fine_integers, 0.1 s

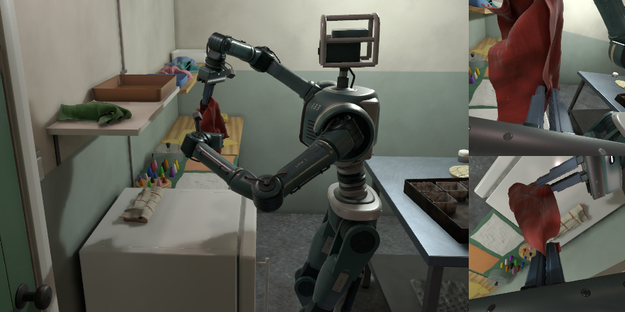R 501 -15 442, 25 -10 -96, 47 88 3, 2. L 460 30 323, -26 -96 -14, -97 26 0, 8. Base. Camera 291 1581 773, 6 -95 -32, -100 -7 0
50068,-1504,44155,6991,27855,-494,213,46027,3005,32301,10998,-14326,9518,830,0,0,0

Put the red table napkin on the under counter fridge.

50065,-1505,44153,6976,27861,-495,0,46031,3008,32289,10997,-14322,9526,529,0,0,-2
